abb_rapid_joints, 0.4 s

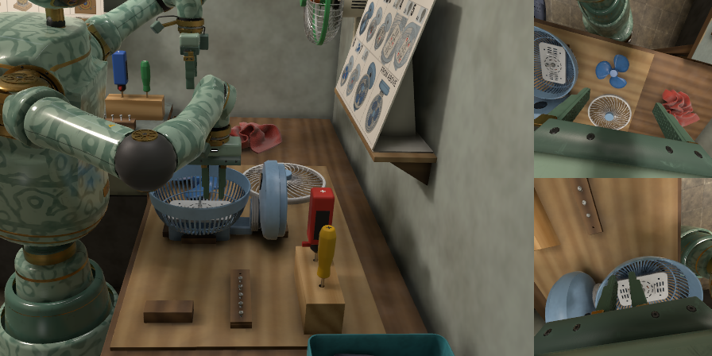R joints 94 43 -84 120 126 -115 24, 418 -162 163, 0 0 -100, -100 0 0, 20. L joints 131 55 -95 129 -101 116 -144, 351 210 309, 0 0 -100, 0 100 0, 110. Torso joints 296. Base. Camera 449 -1219 700, 7 90 -43, 100 -6 4
T_ROB_R: MoveAbsJ [93.9,43.2,-84.5,119.8,126.0,-114.8,24.5], vmax, fine, tool0;
T_ROB_R: g_MoveTo 20.3;
T_ROB_L: MoveAbsJ [131.2,54.7,-95.2,129.3,-101.3,116.2,-143.9], vmax, fine, tool0;
T_ROB_L: g_MoveTo 110.0;
Set_torso [295.5];
Set_base [0.0,0.0,0.0];

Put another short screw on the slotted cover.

T_ROB_R: MoveAbsJ [90.2,54.1,-80.6,112.4,124.3,-115.6,6.7], vmax, fine, tool0;
Set_base [0.1,0.0,0.0];
